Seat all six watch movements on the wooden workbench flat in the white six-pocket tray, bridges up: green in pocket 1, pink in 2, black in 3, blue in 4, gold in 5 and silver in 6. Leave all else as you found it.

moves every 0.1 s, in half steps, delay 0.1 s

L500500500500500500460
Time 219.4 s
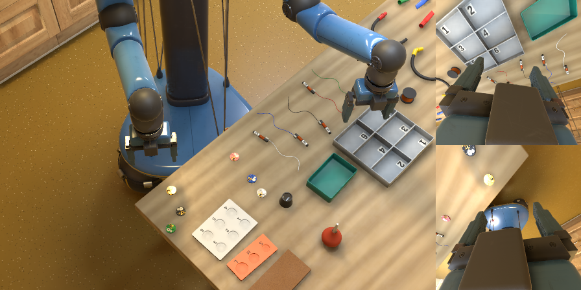C558 R467821434500600500401500489094e443772509 L602806458500600500401500489094e561771523

R492486501498502500500 L487498493498500500460
R478466502492504499500 L466494482494502497460
R462442502484508498500 L441488470492504497500
R447422505474512495500 L418484459492508499460
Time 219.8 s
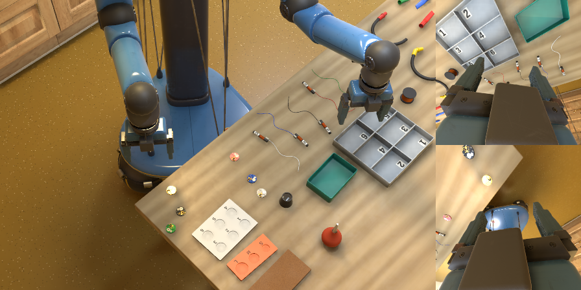C558 R463816434500600496400500492094e442773511 L597805455501600497401501490084e559772523

R439410506468514495500 L406482452492510501460
R437408506468516497500 L405484450494512501500
R438408502468516497500 L407484448496512504500
R439408502468516497500 L407484448498510504500
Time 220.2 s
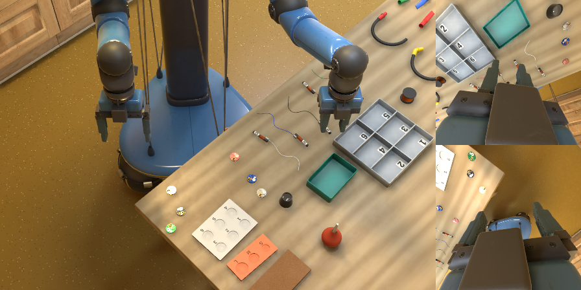C558 R450796435502596472400503502094e437777519 L576802445501600492400500498037e553772520

R439408502466516497500 L405484448496510504500
R437408504466516497500 L405484450494512501500
R437408504468516497500 L405484450494512501500
R439410504468516495500 L405484450494510501500
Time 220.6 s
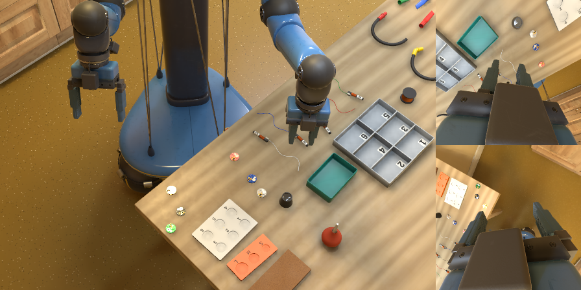C558 R437776436500586449401508513094e433779524 L555798433498599489400499506037e546770514

R448420501474512495500 L405482450492510501500
R460440500486508499500 L407484450492512503500
R476464500494504501500 L407484450492512503500
R490484499 L407484448492510501500
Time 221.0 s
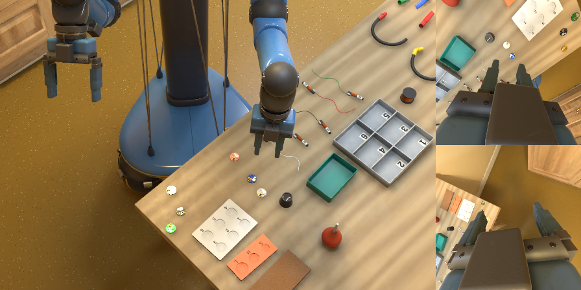C558 R427760436498577436403513519094e430778523 L534795422496599484401499515037e539766507

R498496500 L405484448492510501500
L405482450492512501500
L406482452492512501500
L407482450492510501500
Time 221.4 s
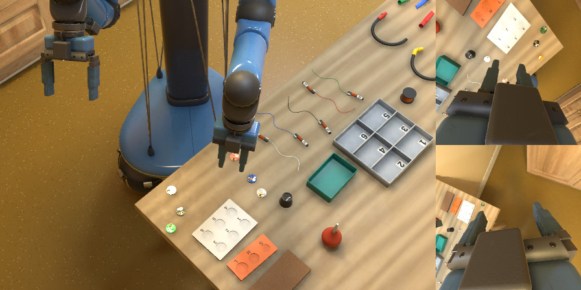C558 R426759436497577436403512519094e430778522 L513791411494598479403499523037e530759499

L405484448492510501500
L407484448492512501500
L410484453494510501500
L416484455494508501500
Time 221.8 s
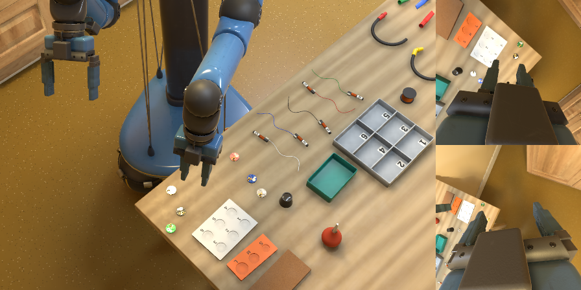C558 R426759436497577436403512519094e430778522 L492788400492596475405500531037e520749491

L429486463494506501500
L448488473
L472492483
hold
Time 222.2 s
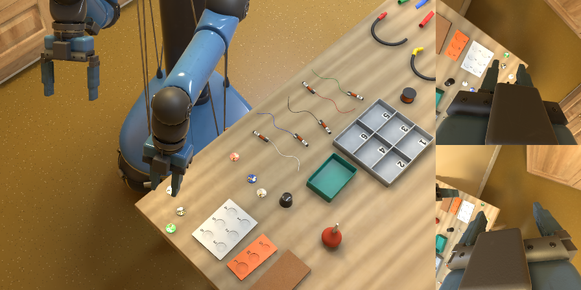C558 R426759436497577436403512519094e430778522 L478785393491596472406501534037e511735484

L500500500
hold
hold
R500502502 L500502500
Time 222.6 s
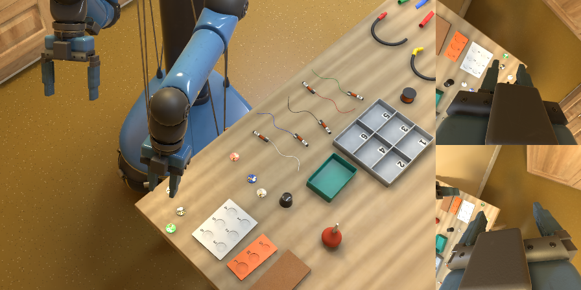C558 R426759436497577436403512519094e430778522 L477785392490596472406500534037e511733483

R500510502e500512502 L500510500e502510498
R500522500e500524498 L500522500e500524498
R500532500e500534498 L502532500e500534500
R500540500e500538502 L502540500e500538500
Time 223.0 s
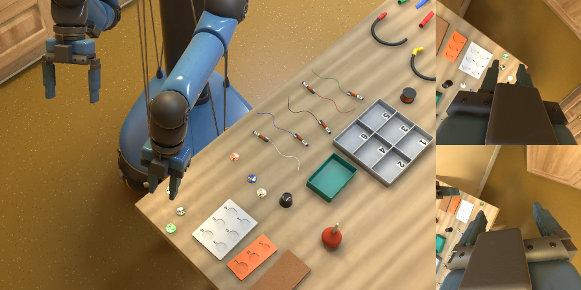C558 R426763436497577436403512519094e430781522 L477789392490596472406500534037e511736483

R500548500e501542510 L500548500e500540500
R500548500e501542508 L500548500e500540500
R500540500e500540502 L500540502e500540500
R500538500e500540500 L500538502e500538500
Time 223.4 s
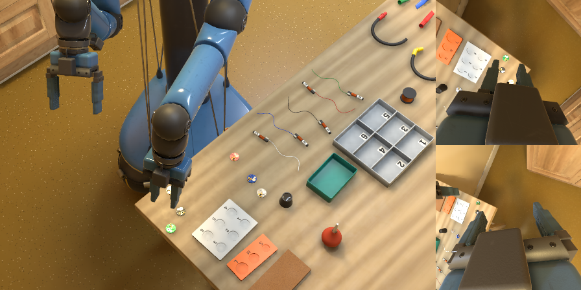C558 R426773436497577436403512519094e430790524 L477799392490596472406500534037e511745483

R500536500e500538498 L500536500e500538500
R500538502e500540500 L500538500e500538500
R500540502e500540502 L500540500e500538500
R500538500e500540500 L500538500e500540500
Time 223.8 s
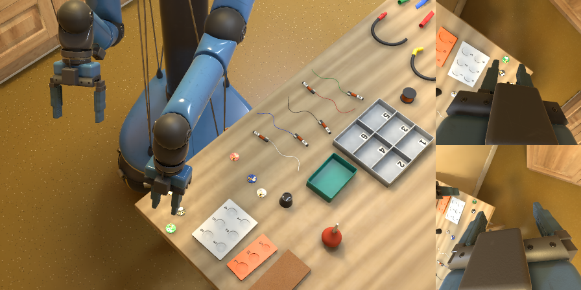C558 R426782436497577436403512519094e430798523 L477808392490596472406500534037e511753484

R500538500e500540498 L500538500e500540500
R500536500e500540498 L500536500e500540500
R500538500e500540500 L500538502e500540500
R500538500e500540502 L500538502e500538500
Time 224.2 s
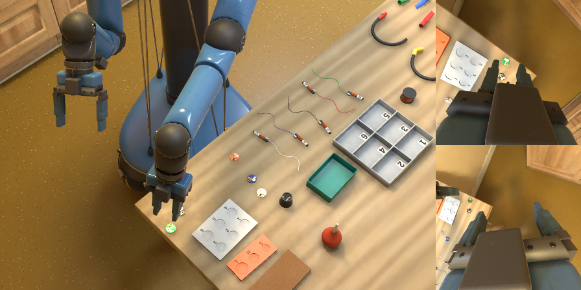C558 R426791436497577436403512519094e430807523 L477817392490596472406500534037e511762484

R500538502e500540502 L500540500e500538500
R500536502e500540498 L500536500e500538498
R502538500e500540498 L500536500e500540500
R502538500e500540498 L500538500e500540500
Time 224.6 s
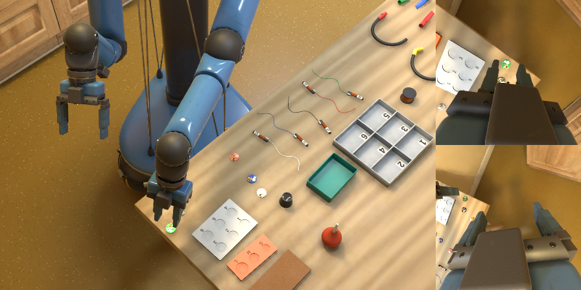C558 R426799436497577436403512519094e430816523 L477825392490596472406500534037e511771483

R500540500e500540500 L500542500e500540500
R500536500e500540498 L500538500e500540500
R500528500e499538490 L500528502e500540500
R500516500e499526490 L500516502e500530500
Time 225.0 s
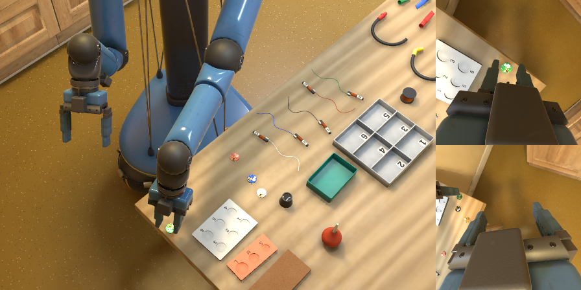C558 R426808436497577436403512519094e430825523 L477834392490596472406500534037e511780483

R500506500e498512496 Le500512498
R500502502 L500500500
hold
hold
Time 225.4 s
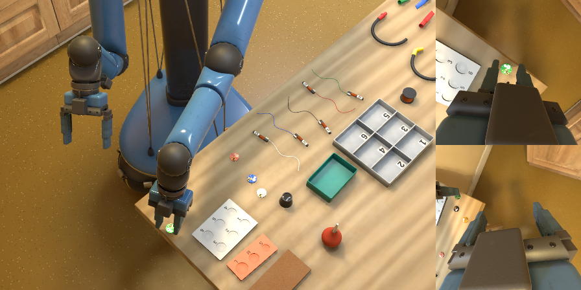C558 R426809436497577436403512519094e430828522 L477835392490596472406500534037e511783483

hold
L502516500
L504530498
L504524500
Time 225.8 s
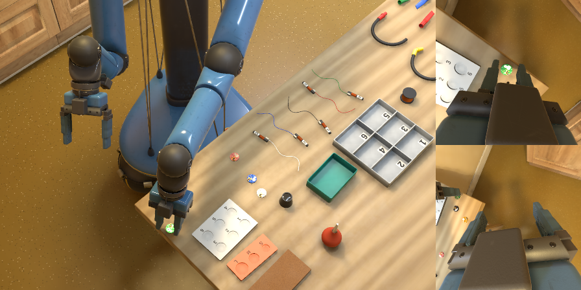C558 R426809436497577436403512519094e430828522 L477838392490596472406500534037e511784484

L500510500
hold
hold
L500500500500500500484
hold
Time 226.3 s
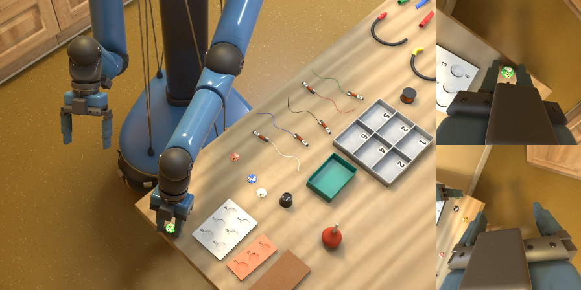C558 R426809436497577436403512519094e430828522 L478840392490596472406500534037e511784484

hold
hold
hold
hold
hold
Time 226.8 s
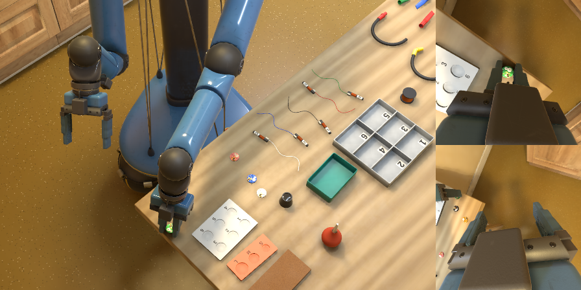C558 R426809436497577436403512519094e430828522 L478840392490596472406500534025e511783483

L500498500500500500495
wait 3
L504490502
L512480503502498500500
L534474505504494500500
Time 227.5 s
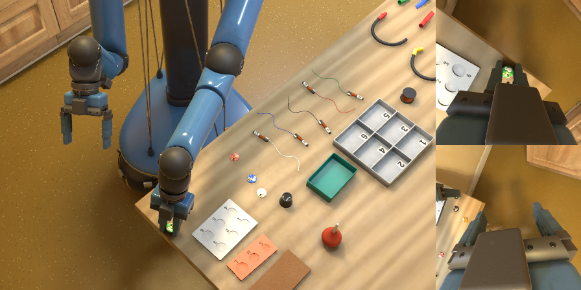C558 R426809436497577436403512519094e430828522 L478839392490596472406500534025e511784484

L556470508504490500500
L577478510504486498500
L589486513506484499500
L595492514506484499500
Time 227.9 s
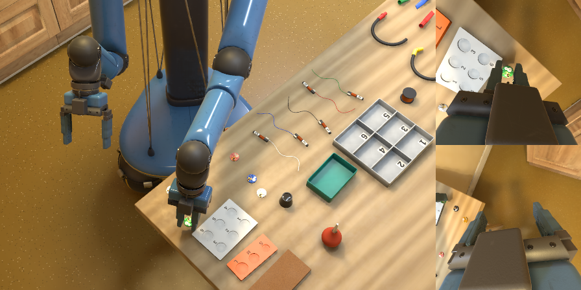C558 R426809436497577436403512519094e430828522 L492833394493596474403500526025e516789485

L595496512506486499500
L595500512506486499500
L594502509506484499500
L582508506506486497500
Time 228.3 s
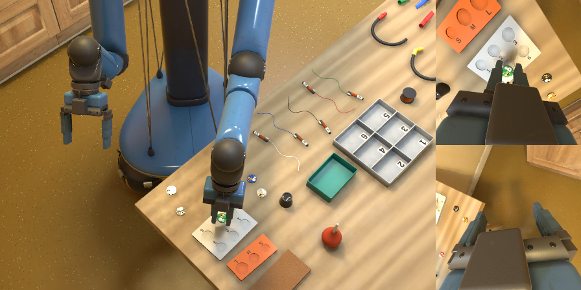C558 R426809436497577436403512519094e430828522 L513833397496598478401499515025e526794486

L564512500504490498500
L539516496502494498500
L517516496
L505510494
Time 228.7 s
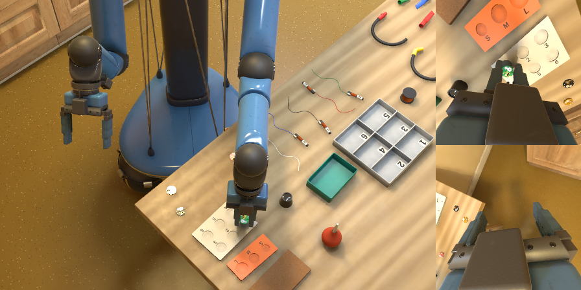C558 R426809436497577436403512519094e430828522 L525836396499598481400500508025e532794486

L500506496
hold
hold
hold
L500504498
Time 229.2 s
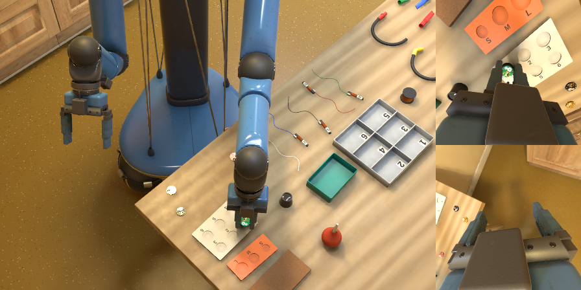C558 R426809436497577436403512519094e430828522 L525837396499598481400500508025e532794485

L500508498
L500506498
L500504496
L500502496
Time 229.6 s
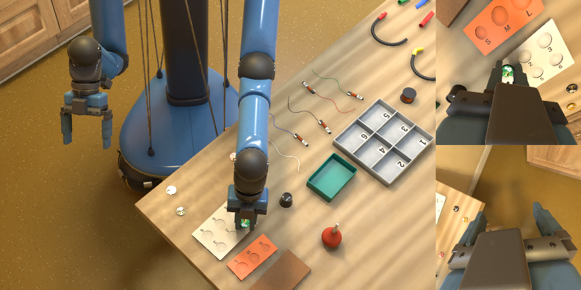C558 R426809436497577436403512519094e430828522 L525838395499598481400500508025e532794485

L500502500500500500510
L500502500500500500507
hold
hold
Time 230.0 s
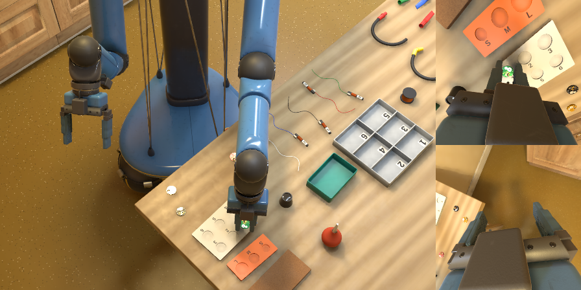C558 R426809436497577436403512519094e430828522 L525839395499598481400500508030e532793485

hold
hold
L499490506500500500505
L498480516
L494476538496502502500
